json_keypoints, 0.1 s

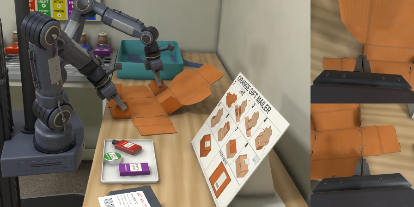R 328 -115 55, 60 0 -80, 1 -100 0, 2. L 526 107 67, 23 0 -97, 1 -100 0, 2. Base. Camera 83 -1623 677, 22 90 -37, 97 -23 3
{"right": {"points": [255.7, -115.3, 150.8, 328.2, -103.9, 55.2, 328.4, -126.1, 55.3]}, "left": {"points": [498.6, 106.5, 183.9, 526.0, 95.6, 67.1, 525.9, 117.8, 67.1]}, "base": [0.0, 0.0, 0.000]}

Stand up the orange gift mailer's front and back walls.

{"right": {"points": [281.8, -115.9, 164.9, 337.8, -105.1, 58.8, 337.9, -125.1, 58.8]}, "left": {"points": [497.1, 105.8, 182.1, 525.2, 96.4, 65.3, 525.1, 116.6, 65.5]}, "base": [0.1, 0.0, 0.000]}
